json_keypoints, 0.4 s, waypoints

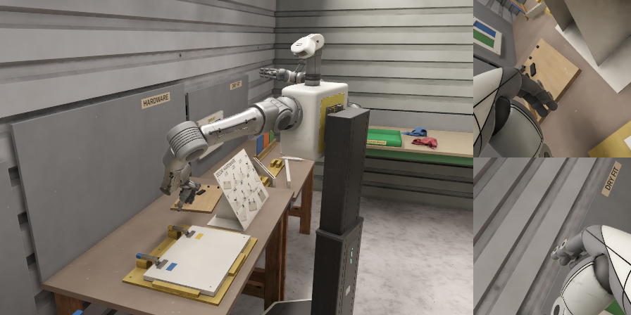R 536 -383 621, 63 77 11, 78 -63 -4, 104, tips 9 -10 133, 25 112 135, 7 113 135, -11 113 131. L 448 359 109, 27 8 -96, -33 95 -1, 69, tips 12 -8 134, 26 -93 135, 7 -94 135, -11 -44 71. Base. Camera -648 1398 809, 59 -75 -31, -79 -61 0
{"right": {"points": [460.6, -475.3, 607.2, 487.5, -344.0, 623.3, 583.8, -421.3, 617.9], "thumb": [8.8, -9.9, 133.1], "index": [24.9, 112.2, 134.9], "middle": [6.5, 112.7, 135.3], "ring": [-11.4, 113.1, 131.4]}, "left": {"points": [416.0, 349.2, 224.2, 433.8, 401.4, 108.7, 462.9, 317.3, 109.5], "thumb": [11.7, -8.3, 134.1], "index": [25.7, -93.5, 135.5], "middle": [6.8, -93.6, 135.2], "ring": [-10.6, -43.9, 70.9]}, "base": [0.0, 0.0, 0.000]}

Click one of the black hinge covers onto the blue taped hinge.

{"right": {"points": [460.0, -475.2, 607.2, 486.8, -343.9, 623.3, 583.3, -421.2, 618.0]}, "left": {"points": [472.0, 278.1, 231.4, 494.5, 323.6, 114.0, 524.9, 240.2, 121.2], "thumb": [11.4, -8.1, 134.0], "index": [25.7, -93.8, 135.5], "middle": [6.8, -93.9, 135.2], "ring": [-10.6, -44.0, 70.2]}}
